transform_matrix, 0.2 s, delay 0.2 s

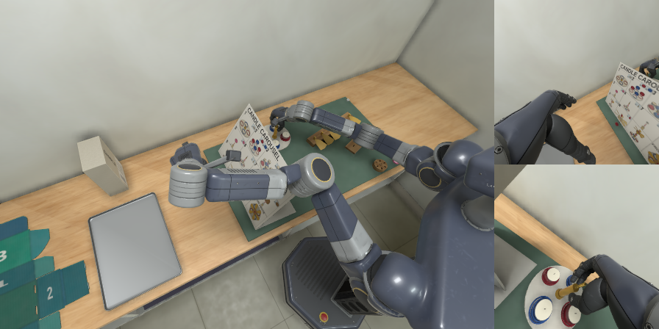R 664 -186 95, 0 0 -100, 94 -35 0, 17, tips 13 30 124, 23 63 125, 6 62 124, -10 42 56, -22 41 51. L 602 290 387, 2 -23 -97, -93 35 -10, 96, tips 15 12 123, 21 -106 124, 4 -106 125, -13 -107 122, -28 -104 102. Base. Camera 297 474 981, 32 -40 -86, -74 -67 4
right matrix: 0.352 0.936 0.003 0.664 0.936 -0.352 0.000 -0.186 0.002 0.003 -1.000 0.095; gripper: 0.017; thumb: 0.013 0.030 0.124; index: 0.023 0.063 0.125; middle: 0.006 0.062 0.124; ring: -0.010 0.042 0.056; little: -0.022 0.041 0.051
left matrix: -0.365 -0.931 0.020 0.602 -0.908 0.351 -0.229 0.290 0.206 -0.102 -0.973 0.387; gripper: 0.096; thumb: 0.015 0.012 0.123; index: 0.021 -0.106 0.124; middle: 0.004 -0.106 0.125; ring: -0.013 -0.107 0.122; little: -0.028 -0.104 0.102
base: 0.000 0.000 0.000

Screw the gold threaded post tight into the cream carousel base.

right matrix: 0.157 0.988 0.001 0.663 0.988 -0.157 0.000 -0.186 0.000 0.001 -1.000 0.094; gripper: 0.021; thumb: 0.015 0.029 0.125; index: 0.023 0.065 0.126; middle: 0.006 0.065 0.125; ring: -0.010 0.040 0.062; little: -0.021 0.040 0.058
left matrix: -0.365 -0.931 0.020 0.601 -0.908 0.351 -0.229 0.290 0.206 -0.101 -0.973 0.387
